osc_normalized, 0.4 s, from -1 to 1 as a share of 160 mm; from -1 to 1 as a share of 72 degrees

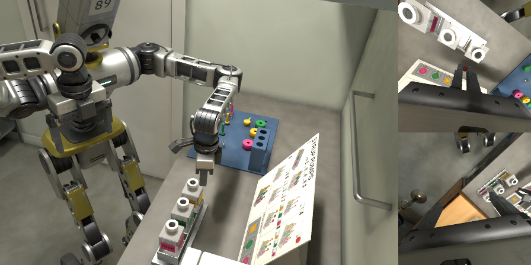R 364 -175 404, 0 0 -100, 0 100 0, 110. L 482 101 187, 0 0 -100, -73 68 0, 10. Base. Camera 1006 -431 920, -58 55 -60, 67 74 5

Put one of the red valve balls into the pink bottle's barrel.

[0.000, 0.000, 0.000, 0.000, 0.000, 0.000, -1.00, 0.198, -0.665, -0.001, 0.003, 0.001, -0.021, 0.86, 0.000, 0.000, 0.000]
